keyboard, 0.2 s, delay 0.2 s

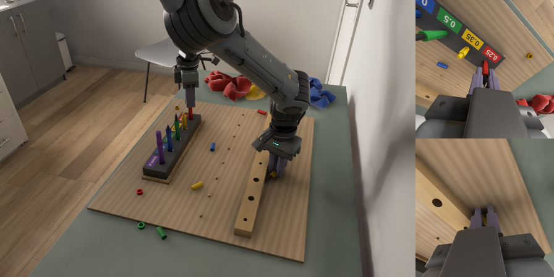R 185 603 675, 0 100 0, 75 0 -66, 14. L -65 517 917, 0 100 0, -18 1 98, 14. Base. Camera 1426, -1 59 81, 100 1 0

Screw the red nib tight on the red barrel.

R> x14 L> e24 x14
